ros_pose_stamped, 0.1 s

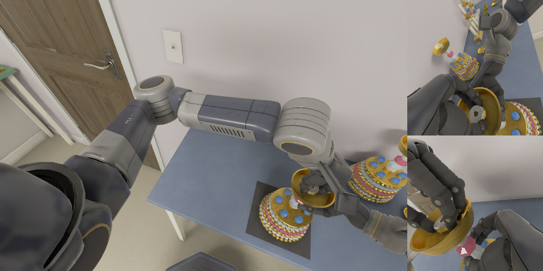R 369 -152 148, -24 88 -41, 97 26 0, 22, tips 16 28 123, 24 63 125, 6 67 124, -10 43 56, -22 42 51. L 362 -147 228, 0 1 -100, -48 88 1, 23, tips 16 -28 124, 24 -65 125, 6 -68 125, -9 -40 63, -21 -39 57. Base. Camera 105 26 628, 60 23 -76, 36 -93 0
right_pose: {position: {x: 0.3692, y: -0.1525, z: 0.1475}, orientation: {x: -0.512, y: -0.665, z: -0.331, w: 0.433}}
right_gripper: {position: 0.0218}
right_thumb: {thumb_x: 0.0155, thumb_y: 0.0282, thumb_z: 0.1234}
right_index: {index_x: 0.0237, index_y: 0.0633, index_z: 0.1247}
right_middle: {middle_x: 0.0064, middle_y: 0.0667, middle_z: 0.1244}
right_ring: {ring_x: -0.0103, ring_y: 0.0428, ring_z: 0.0561}
right_little: {little_x: -0.0221, little_y: 0.0424, little_z: 0.0508}
left_pose: {position: {x: 0.3625, y: -0.1473, z: 0.2279}, orientation: {x: -0.245, y: 0.969, z: 0.004, w: 0.001}}
left_gripper: {position: 0.0234}
left_thumb: {thumb_x: 0.0164, thumb_y: -0.0282, thumb_z: 0.1241}
left_index: {index_x: 0.0240, index_y: -0.0655, index_z: 0.1251}
left_middle: {middle_x: 0.0065, middle_y: -0.0677, middle_z: 0.1253}
left_ring: {ring_x: -0.0094, ring_y: -0.0404, ring_z: 0.0630}
left_little: {little_x: -0.0209, little_y: -0.0392, little_z: 0.0570}
base: {forward: 0.0000, left: 0.0000, turn_left: 0.000}

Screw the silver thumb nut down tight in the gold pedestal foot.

right_pose: {position: {x: 0.3690, y: -0.1519, z: 0.1459}, orientation: {x: -0.510, y: -0.666, z: -0.331, w: 0.431}}
right_gripper: {position: 0.0064}
right_thumb: {thumb_x: 0.0102, thumb_y: 0.0412, thumb_z: 0.1194}
right_index: {index_x: 0.0244, index_y: 0.0609, index_z: 0.1247}
right_middle: {middle_x: 0.0061, middle_y: 0.0562, middle_z: 0.1204}
right_ring: {ring_x: -0.0106, ring_y: 0.0423, ring_z: 0.0559}
right_little: {little_x: -0.0217, little_y: 0.0424, little_z: 0.0507}
left_pose: {position: {x: 0.3641, y: -0.1469, z: 0.2284}, orientation: {x: -0.043, y: 0.999, z: 0.004, w: -0.003}}
left_gripper: {position: 0.0087}
left_thumb: {thumb_x: 0.0158, thumb_y: -0.0414, thumb_z: 0.1205}
left_index: {index_x: 0.0234, index_y: -0.0600, index_z: 0.1240}
left_middle: {middle_x: 0.0064, middle_y: -0.0615, middle_z: 0.1235}
left_ring: {ring_x: -0.0104, ring_y: -0.0404, ring_z: 0.0600}
left_little: {little_x: -0.0204, little_y: -0.0402, little_z: 0.0548}
base: {forward: 0.0001, left: 0.0001, turn_left: 0.000}
